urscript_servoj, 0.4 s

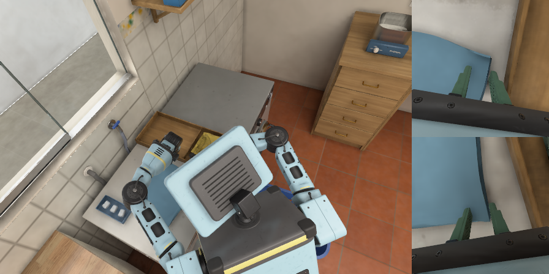R joints 132 9 -98 100 -92 63 58, 474 99 877, 16 34 -93, 58 -79 -19, 33. L joints 135 23 -107 75 88 -91 -93, 633 206 878, 10 32 -94, 60 -77 -19, 34. Torso joints 324. Base. Camera -86 140 2023, 56 -13 -82, -35 -93 -10
servoj([2.3020, 0.1604, -1.7046, 1.7424, -1.6121, 1.0936, 1.0168]) # right
rq_move(179) # right
servoj([2.3502, 0.3937, -1.8706, 1.3043, 1.5297, -1.5948, -1.6241]) # left
rq_move(177) # left
set_torso([0.324])
set_base([0.000, 0.000, 0.0000])

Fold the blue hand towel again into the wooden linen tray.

servoj([2.2893, 0.1592, -1.7145, 1.7429, -1.6278, 1.0846, 1.0209]) # right
servoj([2.3372, 0.3936, -1.8727, 1.3052, 1.5208, -1.5852, -1.6189]) # left
set_base([0.000, 0.000, 0.0005])
